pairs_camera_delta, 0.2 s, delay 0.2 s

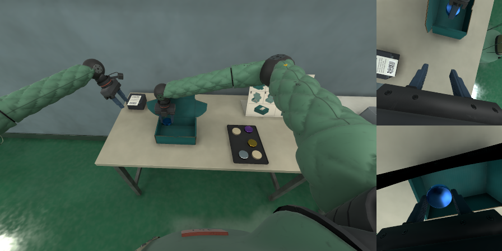R -130 -30 894, 0 66 75, 100 3 -3, 54. L -364 -128 817, 34 63 70, -4 75 -66, 51. Base. Head -12 48. Camera 1552, 0 -66 -75

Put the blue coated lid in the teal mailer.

R: position x=+0 y=+35 z=+40 grip=-10 | L: position x=+0 y=+0 z=+0 | base forward=+0 left=+0 turn_left=+0.0
